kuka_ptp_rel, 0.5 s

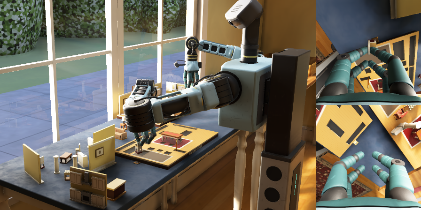R joints 94 66 -81 95 -88 102 -108, 482 -358 201, 0 0 -100, 73 -69 0, 16, tips 19 -17 131, 19 16 131, -19 16 131, -19 -17 131. L joints 69 56 -74 122 -102 95 45, 397 187 85, 1 2 -100, 94 -33 0, 0, tips 19 9 130, 19 -7 131, -19 -6 130, -19 5 130. Torso joints 650. Base. Camera -484 1483 671, 51 -81 -27, -84 -54 1

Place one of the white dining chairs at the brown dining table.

R: PTP_REL {A1 0.02, A2 0.05, A3 0.02, A4 0.12, A5 0.02, A6 0.02, A7 0.06}
R: GRIP(17.0)
L: PTP_REL {A1 5.40, A2 -27.08, A3 -4.71, A4 -10.31, A5 0.39, A6 3.56, A7 -30.25}
